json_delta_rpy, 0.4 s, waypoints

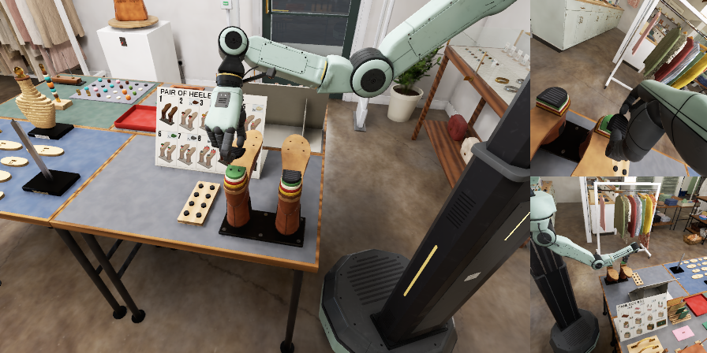R 152 625 274, -4 -7 -100, -85 53 0, 22, tips 22 27 129, 23 84 131, 8 54 76, -14 52 67. Base. Camera -450 719 714, 73 -21 -65, -27 -96 1

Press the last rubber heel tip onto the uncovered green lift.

{"arm": {"position": {"x": -13.9, "y": 5.6, "z": -23.9}, "rotation": {"roll": 0.3, "pitch": 0.1, "yaw": 6.3}, "grip": 0.06, "thumb": {"thumb_x": 0.3, "thumb_y": 7.8, "thumb_z": -2.3}, "index": {"index_x": 1.1, "index_y": -7.5, "index_z": -2.4}, "middle": {"middle_x": 0.0, "middle_y": 0.0, "middle_z": -0.1}, "ring": {"ring_x": 0.0, "ring_y": 0.1, "ring_z": 0.0}}}
